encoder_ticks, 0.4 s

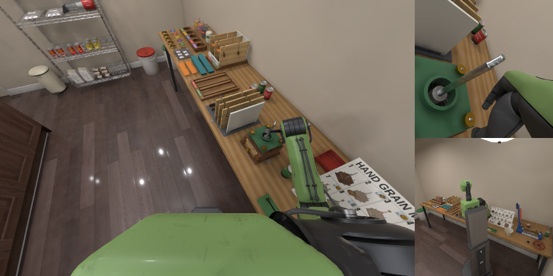R joints 8 29 111 -90 19, 484 -380 159, -12 -29 -95, 93 -37 0, 21, tips 16 22 124, 14 74 127, 7 43 74, -10 40 66. Torso joints 855. Base. Head 0 58. Camera 119 0 736, 53 0 -85, 0 -100 0
2139,2376,3309,1025,2262,21,16,22,124,14,74,127,7,43,74,-10,40,66,855,0,0,2048,2048,2707

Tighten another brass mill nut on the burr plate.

2101,2369,3294,1114,2176,21,15,22,124,14,73,127,6,43,74,-10,40,66,855,0,0,2048,2048,2707
